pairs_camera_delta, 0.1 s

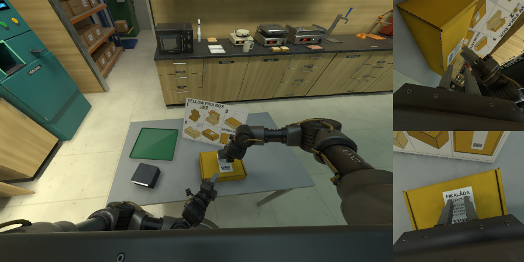R 168 152 781, -3 33 94, 100 -7 6, 26. L 100 241 677, 54 -44 72, -2 -86 -51, 27. Base. Camera 811, 0 -64 -77

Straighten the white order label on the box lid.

R: position x=+2 y=+23 z=-4 rotation rx=-0.1 ry=+0.1 rz=-0.1 | L: position x=-45 y=-1 z=-30 rotation rx=+0.1 ry=+0.4 rz=-0.3 grip=+6 | base forward=+0 left=+0 turn_left=+0.0
